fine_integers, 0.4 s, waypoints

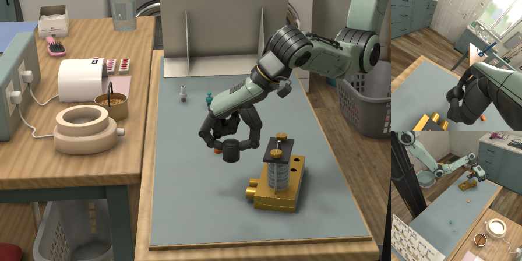R 621 261 141, 1 1 -100, 90 -43 0, 17, tips 22 30 129, 23 80 131, 8 53 77, -14 51 68. Base. Camera 1059 1447 808, -26 -86 -44, -95 31 -3
62084,26134,14054,-26502,-16813,-198,1734,2249,3016,12903,2292,8025,13075,811,5295,7662,-1353,5065,6832,0,0,0

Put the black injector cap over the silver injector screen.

50490,18840,15845,-26805,-16430,-34,230,2191,3459,12727,2404,7221,12797,811,5312,7637,-1350,5077,6795,3,0,0
